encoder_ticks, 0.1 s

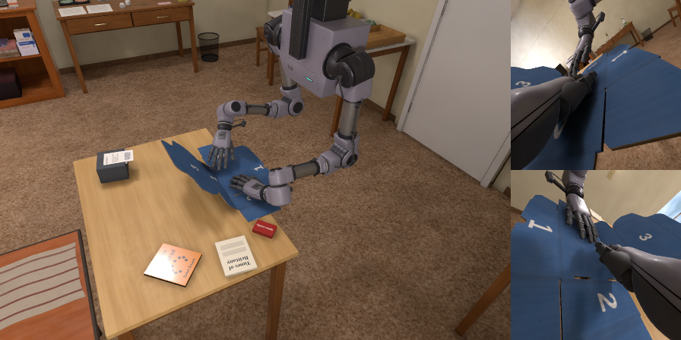R joints -17 -8 122 31 -78 -57, 355 -122 751, 11 15 -98, 59 79 19, 30, tips 55 104 74, 30 143 97, 5 153 102, -20 145 97, -44 122 85. L joints -10 2 107 59 -83 -78, 353 96 712, 9 -36 -93, -19 91 -37, 29, tips 56 -104 74, 30 -143 97, 5 -153 102, -20 -144 98, -44 -122 85. Torso joints 422. Base. Camera 873 971 1702, -40 -66 -64, -86 51 2
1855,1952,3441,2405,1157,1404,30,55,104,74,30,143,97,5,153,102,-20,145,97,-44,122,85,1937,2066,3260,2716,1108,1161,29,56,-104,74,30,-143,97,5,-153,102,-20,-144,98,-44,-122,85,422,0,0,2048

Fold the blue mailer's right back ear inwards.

1772,2025,3499,2479,1200,1414,30,56,104,74,30,143,97,5,153,102,-20,145,96,-44,122,86,1934,2043,3260,2639,1089,1174,14,55,-103,74,29,-133,107,5,-132,120,-18,-130,111,-45,-122,85,421,0,0,2048
